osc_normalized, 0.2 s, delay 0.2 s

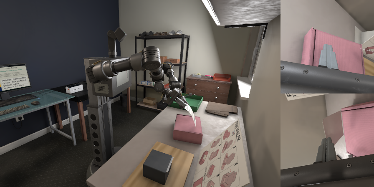R 625 -85 1009, 85 1 -52, -52 1 -85, 0. L 688 98 874, 68 -40 -61, -13 -89 43, 0. Base. Camera 641 -1008 1374, -32 90 -31, 94 34 0

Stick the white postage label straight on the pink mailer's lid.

[0.016, 0.082, 0.002, -0.001, 0.001, 0.009, 0.99, 0.002, 0.000, -0.017, 0.000, 0.000, 0.000, 1.00, 0.000, 0.000, 0.000]
